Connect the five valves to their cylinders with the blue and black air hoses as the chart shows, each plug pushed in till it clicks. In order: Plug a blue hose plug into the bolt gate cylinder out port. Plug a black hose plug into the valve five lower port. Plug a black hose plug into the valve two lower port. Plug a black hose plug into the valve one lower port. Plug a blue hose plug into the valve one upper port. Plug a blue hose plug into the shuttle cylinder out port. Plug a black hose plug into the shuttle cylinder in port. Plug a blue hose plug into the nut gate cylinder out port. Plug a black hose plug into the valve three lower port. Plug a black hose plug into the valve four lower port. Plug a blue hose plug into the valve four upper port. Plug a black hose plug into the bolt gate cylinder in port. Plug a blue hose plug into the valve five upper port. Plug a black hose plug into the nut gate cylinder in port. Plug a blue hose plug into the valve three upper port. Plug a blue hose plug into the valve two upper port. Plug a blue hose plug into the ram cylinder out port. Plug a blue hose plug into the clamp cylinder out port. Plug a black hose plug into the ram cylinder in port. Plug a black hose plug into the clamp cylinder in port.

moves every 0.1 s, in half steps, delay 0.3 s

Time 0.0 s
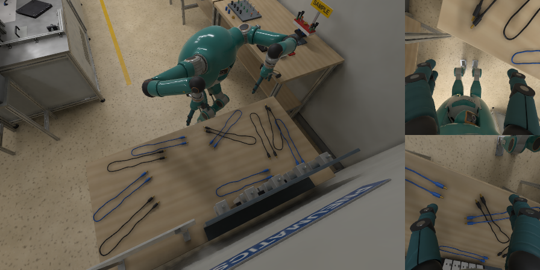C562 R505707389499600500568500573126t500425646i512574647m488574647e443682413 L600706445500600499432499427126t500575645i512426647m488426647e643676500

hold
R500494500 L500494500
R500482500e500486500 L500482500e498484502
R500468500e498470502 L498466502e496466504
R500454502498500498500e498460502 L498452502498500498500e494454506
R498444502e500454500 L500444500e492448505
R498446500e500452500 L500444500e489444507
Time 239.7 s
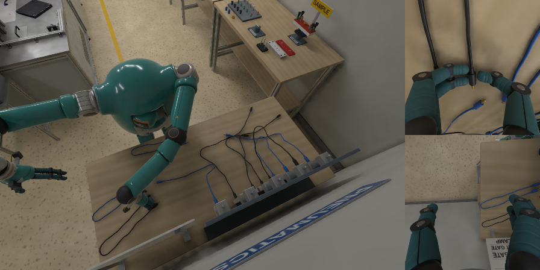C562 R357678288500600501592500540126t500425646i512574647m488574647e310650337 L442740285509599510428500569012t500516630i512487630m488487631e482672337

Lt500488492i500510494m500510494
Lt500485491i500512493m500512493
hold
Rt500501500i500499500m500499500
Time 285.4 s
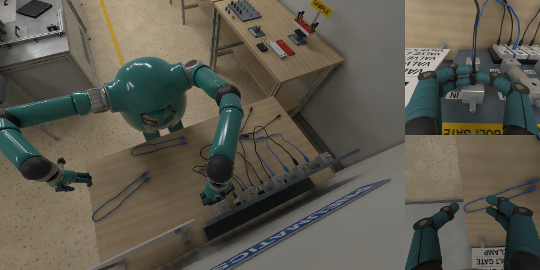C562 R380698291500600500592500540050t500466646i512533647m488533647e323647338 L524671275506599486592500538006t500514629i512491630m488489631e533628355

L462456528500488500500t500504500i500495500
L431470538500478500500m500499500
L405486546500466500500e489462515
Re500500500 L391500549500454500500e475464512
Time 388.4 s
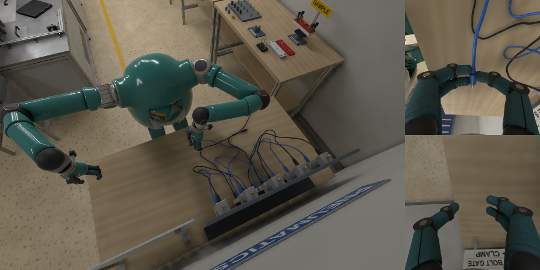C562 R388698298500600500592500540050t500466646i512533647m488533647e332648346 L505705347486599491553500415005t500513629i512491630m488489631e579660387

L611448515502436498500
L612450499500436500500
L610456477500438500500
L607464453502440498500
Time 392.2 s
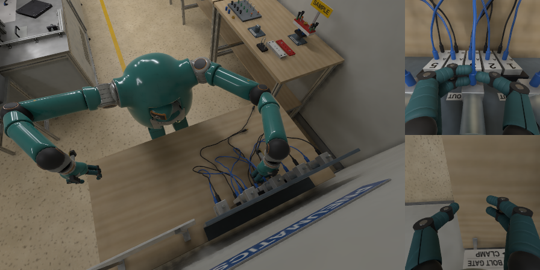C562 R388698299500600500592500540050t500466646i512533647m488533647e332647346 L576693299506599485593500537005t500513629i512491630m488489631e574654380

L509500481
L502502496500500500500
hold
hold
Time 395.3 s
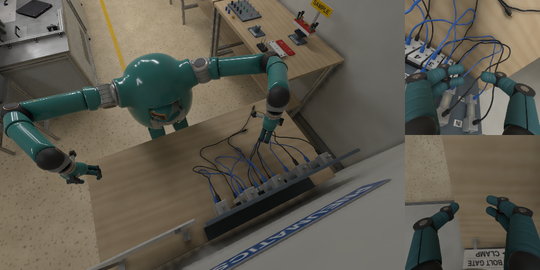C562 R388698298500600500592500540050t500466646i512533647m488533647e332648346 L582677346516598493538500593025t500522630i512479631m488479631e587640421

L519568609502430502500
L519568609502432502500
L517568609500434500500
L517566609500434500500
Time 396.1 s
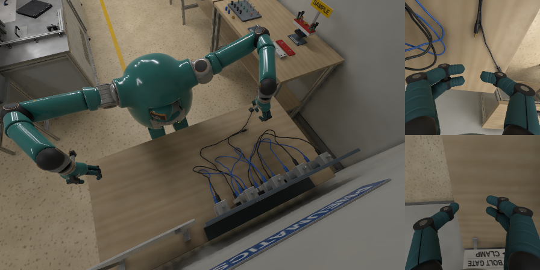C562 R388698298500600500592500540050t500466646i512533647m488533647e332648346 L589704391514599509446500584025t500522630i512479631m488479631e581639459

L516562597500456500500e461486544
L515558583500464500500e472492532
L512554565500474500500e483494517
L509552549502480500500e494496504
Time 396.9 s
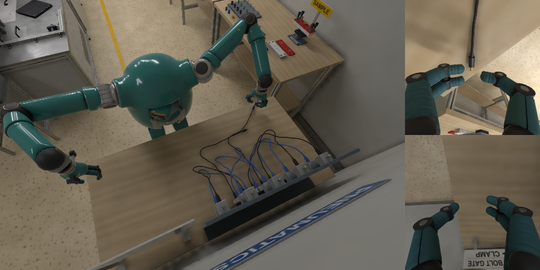C562 R388698298500600500592500540050t500466646i512533647m488533647e332648346 L595730427506599515408499539025t500522630i512479631m488479631e566633477

hold
hold
hold
hold
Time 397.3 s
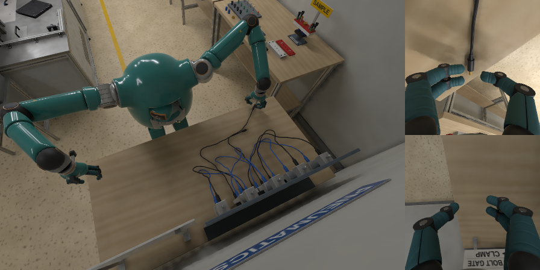C562 R388698298500600500592500540050t500466646i512533647m488533647e332647346 L595734428506599515408500539025t500522630i512479631m488479631e568633476

hold
L500500498
L500502494
L501504490
L501506490
L501506490
L499506490
L499506492
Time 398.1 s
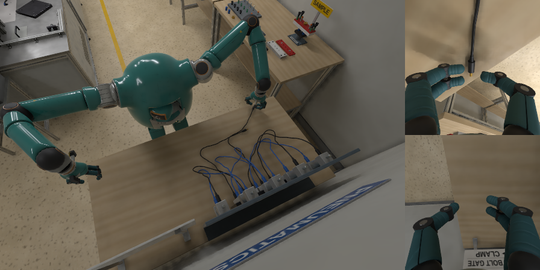C562 R388698298500600500592500540050t500466646i512533647m488533647e332647346 L595735427507599515408500539025t500522630i512479631m488479631e569634475

L500508496
L500510500
L500512500
L500512500
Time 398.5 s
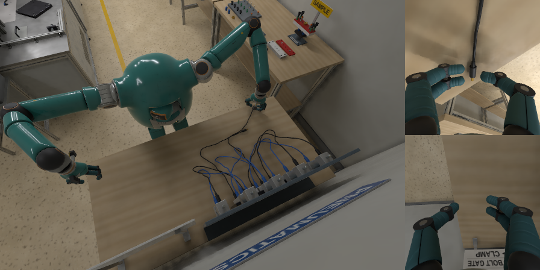C562 R388698298500600500592500540050t500466646i512533647m488533647e332647346 L595736425507599515408500539025t500522630i512479631m488479631e571634473

L500510500
L500510500
L500510500
L500510500
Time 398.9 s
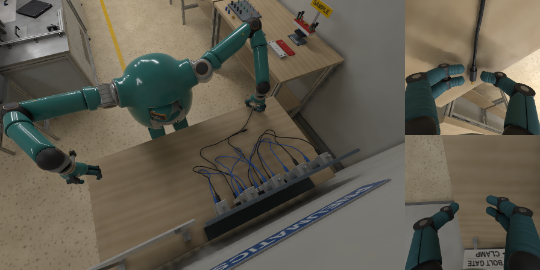C562 R388698298500600500592500540050t500466646i512533647m488533647e332647346 L595739425507599515408500539025t500522630i512479631m488479631e572635472

L500510500
L498512500
L500498500i500499501
L498496500
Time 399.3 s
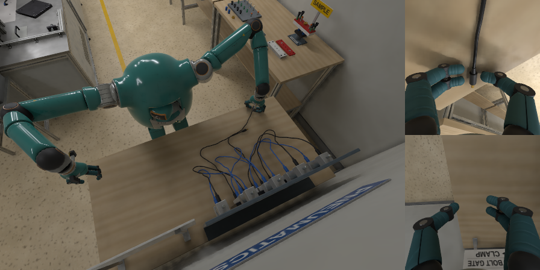C562 R388698298500600500592500540050t500466646i512533647m488533647e332647346 L595740425507599515408500539025t500522630i512479631m488479631e573635471

hold
hold
hold
hold
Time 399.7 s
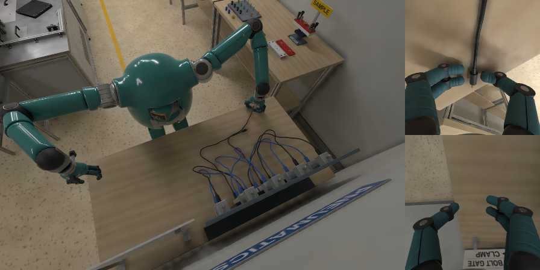C562 R388698298500600500592500540050t500466646i512533647m488533647e332647346 L595740425507599515408500539025t500522629i512479631m488479631e573635471

Lt500495500i500505500m500505500
hold
Li500505500m500505500
L500500502t500497500i500505500m500505500
Li500505500m500505500
Lt500497500i500505500m500505500
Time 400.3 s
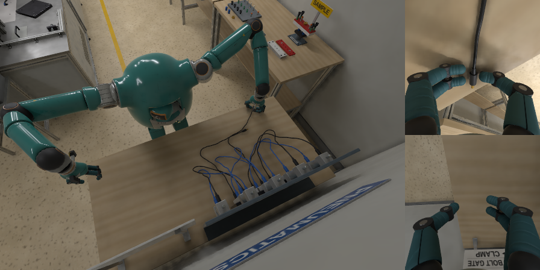C562 R388698298500600500592500540050t500466646i512533647m488533647e332647346 L595740425507599515408500539017t500518629i512483631m488483631e573635471

Lt500497500i500505500m500505500
Lt500501500i500505500m500501500
Li500505500
Lt500496497i500502498m500504498
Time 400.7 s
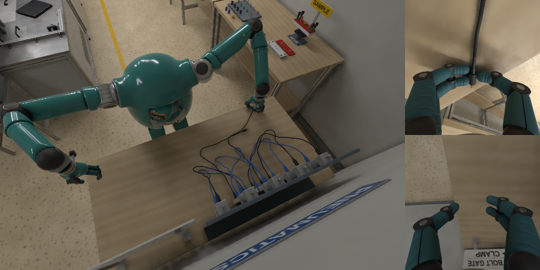C562 R388698298500600500592500540050t500466646i512533647m488533647e332647346 L595740425507599515408500539009t500515630i512488631m488488631e573635471

Lt500489494i500505496m500508496
Lt500485491i500508494m500511494
Lt500486491i500511493m500512493
L500496498t500486491i500511494m500513493
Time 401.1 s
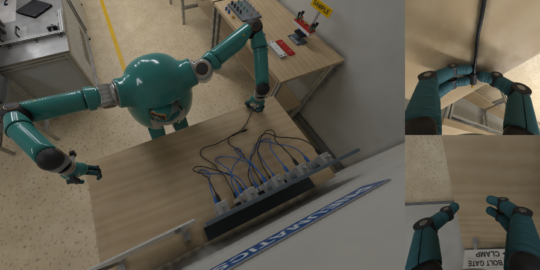C562 R388698298500600500592500540050t500466646i512533647m488533647e332647346 L595740425507599515408500539008t500516630i512492631m488489631e573635471

L498480498
L494460494500502500500t500485491
L489438485500508500500
L480422473500516500500
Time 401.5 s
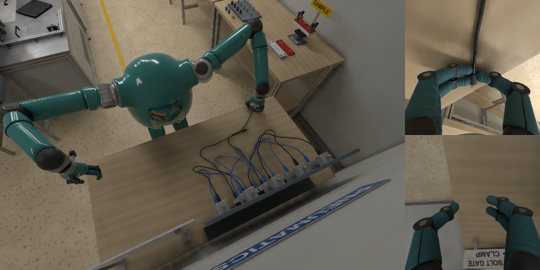C562 R388698298500600500592500540050t500466646i512533647m488533647e332647346 L595740425507599515408500539006t500514629i512492630m488489631e573635471

L468408462500526500500
L461400451500534502500e489504515
L454398443500542502500e504512504
L448402436500546500500e517514487
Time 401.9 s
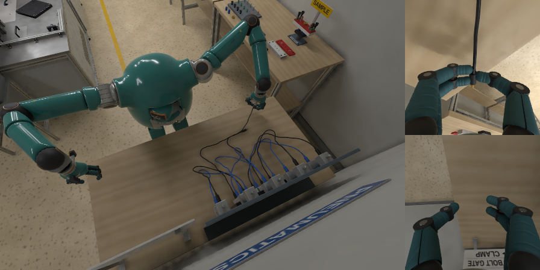C562 R388698298500600500592500540050t500466646i512533647m488533647e332647346 L592725420508599514411501546005t500513630i512492630m488489631e567632476

L438412430502550500500
L433422423502552502500
L427428419500554502500
L423436417500556502500
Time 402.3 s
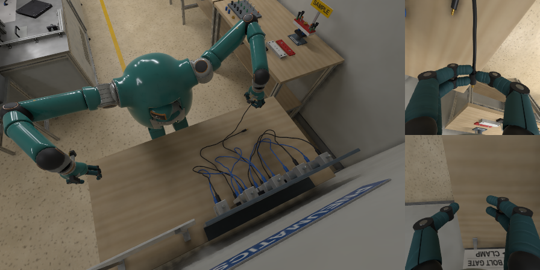C562 R388698298500600500592500540050t500466646i512533647m488533647e332647346 L583706410512599511427501568005t500513630i512492630m488489631e568634476

L421442417500560500500
L421444415500560500500
L422446413500560502500
L426446409502560502500e520500353
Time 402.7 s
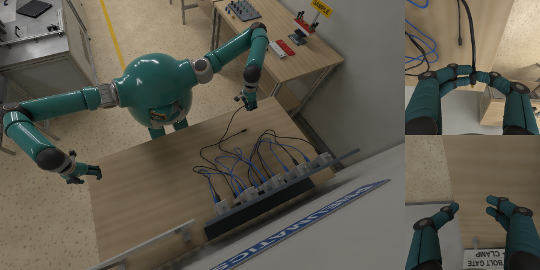C562 R388698298500600500592500540050t500466646i512533647m488533647e332647346 L568690393515599506459501591005t500513630i512492630m488489631e579637461

L430448407500560500500e497488356
L434450402500560500500e483478369
L441454398500560502500e467464390
L449454392498558502500e460454411
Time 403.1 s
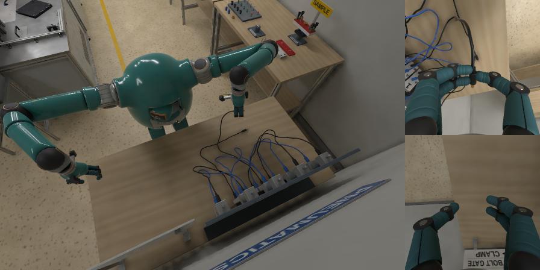C562 R388698298500600500592500540050t500466646i512533647m488533647e332647346 L550677372517599499509500600005t500513630i512492630m488489631e587638424

L459458387498556500500e455458419
L470464384498554500500e453466423
L484474379498552500500e457488423
L500482374496550500500e459500425
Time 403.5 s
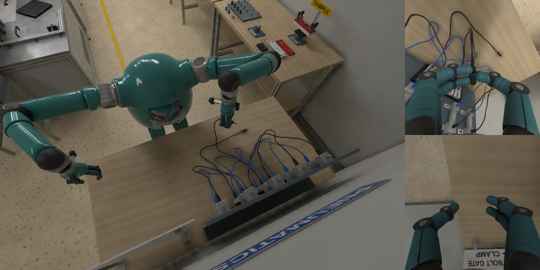C562 R388698298500600500592500540050t500466646i512533647m488533647e332647346 L539668352514599493546500589005t500513630i512492630m488489631e581632407

L522504377498546500500
L538516384498542500500
L545530395498534500500
L542532407498526500500
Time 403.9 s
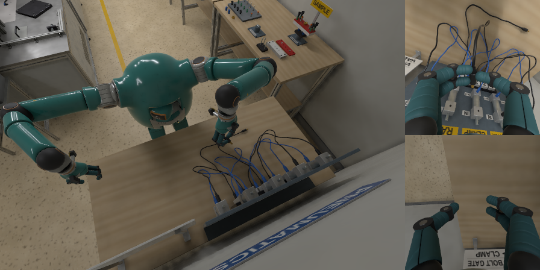C562 R388698298500600500592500540050t500466646i512533647m488533647e332647346 L535661323510599487579500561005t500513630i512492630m488489631e569629386

L537530422498516500500
L530528438496508500500
L525522454
L520516467
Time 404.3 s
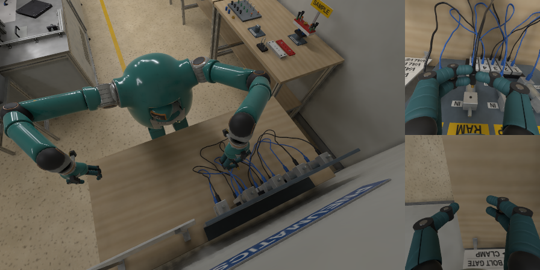C562 R388698298500600500592500540050t500466646i512533647m488533647e332647346 L542666303507599486591500542005t500513630i512492630m488489631e565634377

L511508483
hold
hold
hold
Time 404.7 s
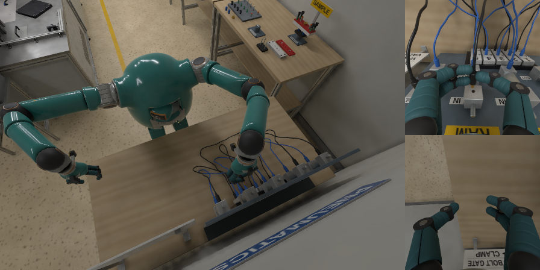C562 R388698298500600500592500540050t500466646i512533647m488533647e332647346 L547670292506599485592500539005t500513630i512492630m488489631e560637371

hold
hold
hold
hold
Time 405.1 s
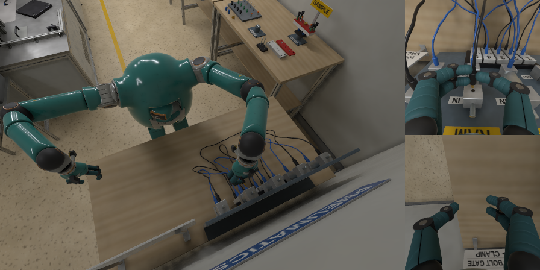C562 R388698298500600500592500540050t500466646i512533647m488533647e332647346 L547671292506599484592500539005t500513630i512492630m488489631e560637370

L502496496502498500500
L505494492504498502500
L505494492504498502500
L505498492
L505502492
L503506492
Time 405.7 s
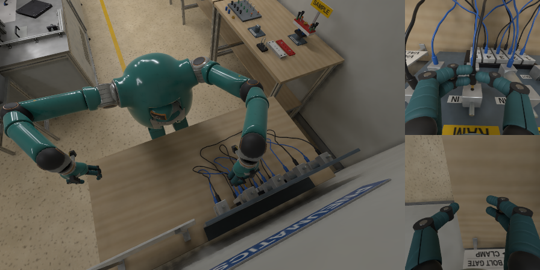C562 R388698298500600500592500540050t500466646i512533647m488533647e332647346 L548670291505599486592501540005t500513630i512492630m488489631e557637369

L503506492
L505502490
L505500490
L507500488
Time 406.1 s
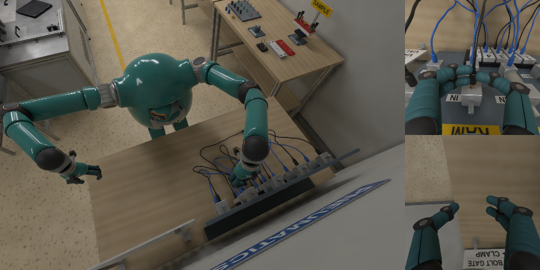C562 R388698298500600500592500540050t500466646i512533647m488533647e332647346 L549670290505599486592501540005t500513630i512492630m488489631e556637368

L507500486
L507500486
L507500486
L509500483
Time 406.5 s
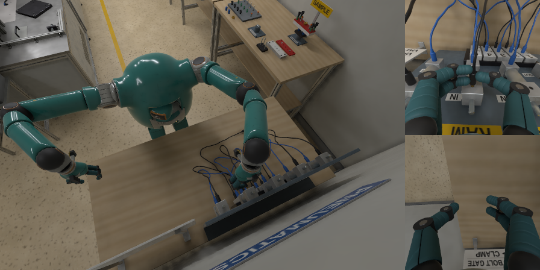C562 R388698298500600500592500540050t500466646i512533647m488533647e332647346 L549671288505599486592501540005t500513630i512492630m488489631e554637366

L509502483t500485490i500511493m500515492
L509502483
L511502479
L502502496500500500500
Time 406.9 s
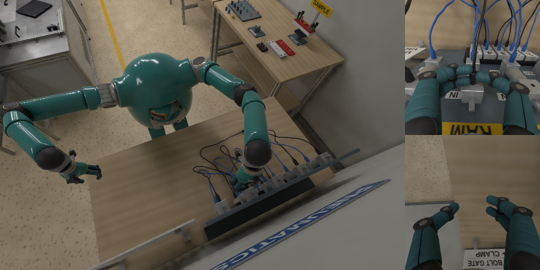C562 R388698299500600500592500540050t500466646i512533647m488533647e332647346 L550670286505599487592501540005t500513630i512492630m488489631e551637364

hold
L502502496500500500500
hold
L502502494
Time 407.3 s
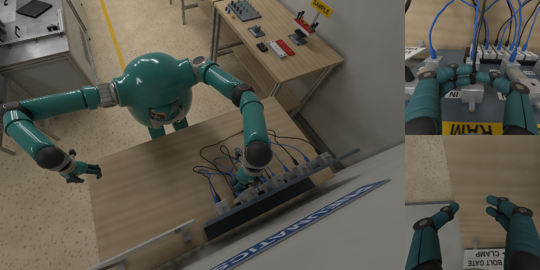C562 R388698299500600500592500540050t500466646i512533647m488533647e332647346 L550670286505599487592500540005t500513630i512492630m488489632e552637364

hold
L502502496
L500502500
L500502504
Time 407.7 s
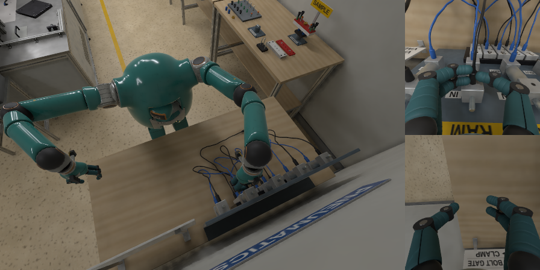C562 R388698299500600500592500540050t500466646i512533647m488533647e332647346 L550670286505599487592500540005t500513630i512492630m488490632e552637364

hold
hold
Li500512493
L500500500t500487492i500509495m500512493
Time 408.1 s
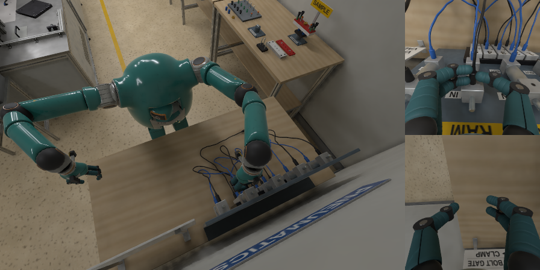C562 R388698298500600500592500540050t500466646i512533647m488533647e332647346 L550671286505599486592500540005t500513630i512492630m488489632e553637365

Lt500496496i500500498m500502496
Lt500506500i500490500m500493498
L500494502t500509500i500489500m500490499
L495474508t500510501i500488501m500489500
L495456520500498500500t500505501i500493501m500494501
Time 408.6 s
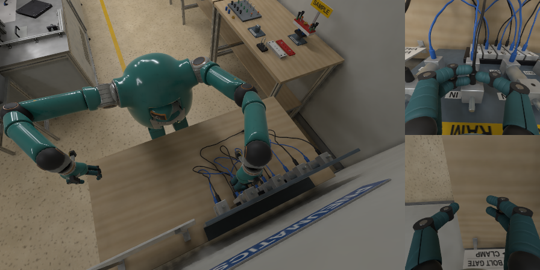C562 R388698298500600500592500540050t500466646i512533647m488533647e332647346 L550671286505599487592500540008t500514629i512490630m488488630e553637365

L503458550500490500500t500501500i500497500m500498500
L515474581500480500500
L529494606500468500500e591496586
L536514619500460500500e590502596
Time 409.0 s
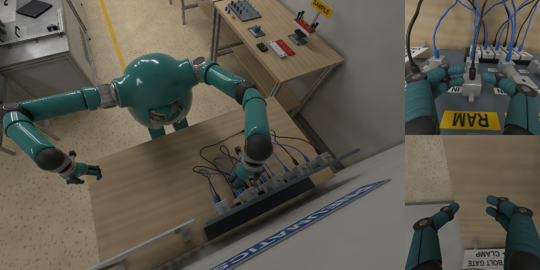C562 R388698298500600500592500540050t500466646i512533647m488533647e332647346 L549664290506599487591500541027t500523630i512479631m488479631e553635366

L534538620502454502500e582512600
L531554614502448502500
L531572608502444502500
L531578602502442500500
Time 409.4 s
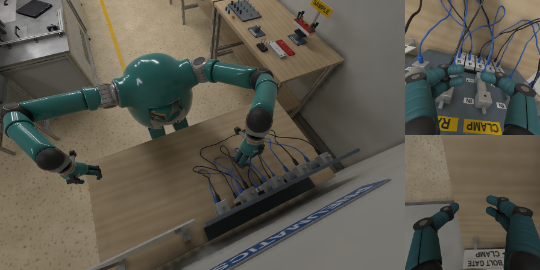C562 R388698298500600500592500540050t500466646i512533647m488533647e332647346 L556665315510599487576501565026t500522630i512479630m488479630e574635388

L529582602502442500500
L528582600502440500500
L528580598502440502500
L530580598502440502500
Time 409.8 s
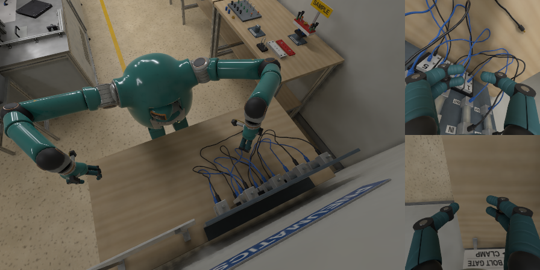C562 R388698298500600500592500540050t500466646i512533647m488533647e332648346 L563682338515599493542500591026t500522630i512479630m488479630e585640409

L530580598500442500500
L530582598500444500500
L528582596502448500500
L526582590502454500500
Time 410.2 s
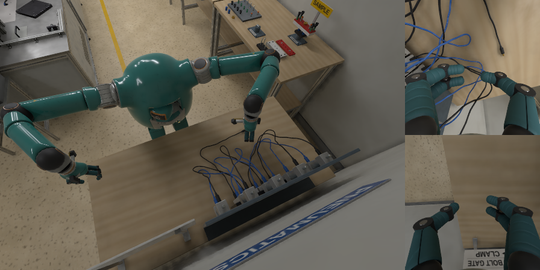C562 R388698298500600500592500540050t500466646i512533647m488533647e332648346 L569699359516599500499501600026t500522630i512479630m488479630e588643429

L521580576500460500500
L518578561500468500500
L511572541500476500500
L507566522500482500500
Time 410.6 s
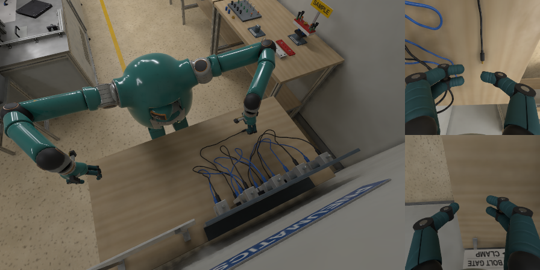C562 R388698298500600500592500540050t500466646i512533647m488533647e332648346 L574715376515599505468500595026t500522630i512479630m488479630e587644442

L503554508
L502542502
L500522500
L500508500500500500500
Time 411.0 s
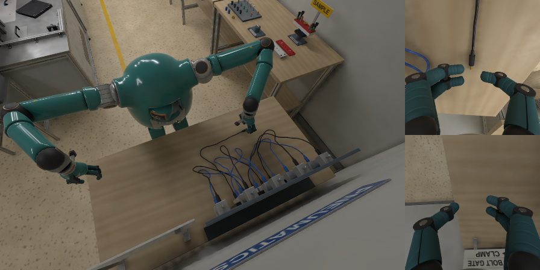C562 R388698298500600500592500540050t500466646i512533647m488533647e332648346 L576730384514599508452500588026t500522630i512479630m488479630e586645448

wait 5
L498500498
L494502496500502500500
L492504493500504500500
L492506493500506500500
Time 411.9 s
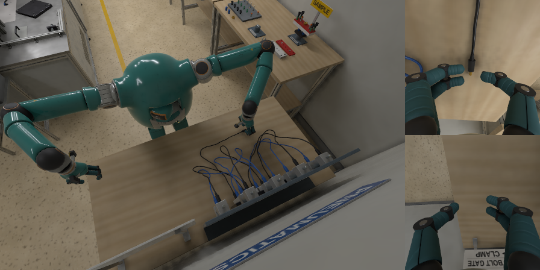C562 R388698298500600500592500540050t500466646i512533647m488533647e332648346 L576734384514599508452500588026t500522630i512479630m488479630e587646446

L492506493500506500500
L492506493500504500500
L496508496
L498510498
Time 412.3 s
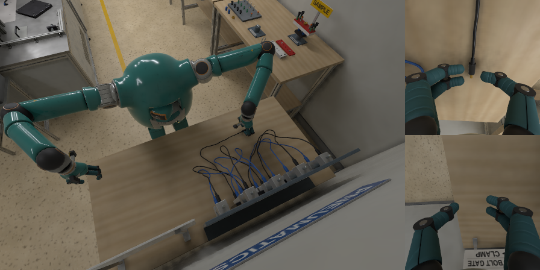C562 R388698298500600500592500540050t500466646i512533647m488533647e332648346 L575735383515599507454500589026t500522630i512479630m488479630e588647444

L500512500
L500512500
L500510500
L500510500
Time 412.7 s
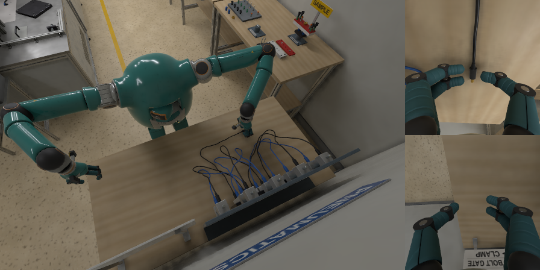C562 R388698298500600500592500540050t500466646i512533647m488533647e332648346 L574737382515599507456500590026t500522630i512479630m488479630e588648443

L500510500
L500510500
L500512500
L500512500
